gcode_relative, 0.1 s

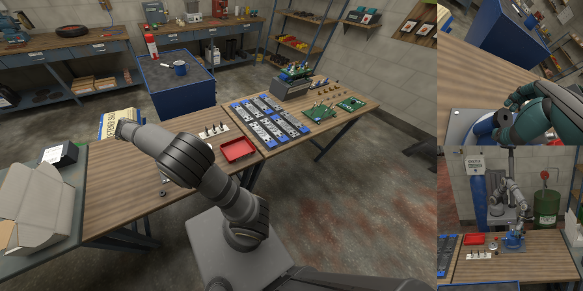R 527 183 134, -1 2 -100, 76 -65 -2, 37, tips 13 14 105, 20 64 105, 6 64 105. Base. Camera 7 125 659, 56 -28 -78, -45 -89 0

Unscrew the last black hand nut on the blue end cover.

G91 G1 X-0.5 Y0.4 Z0.0 A-0.2 B-0.1 C-7.9 S27.1
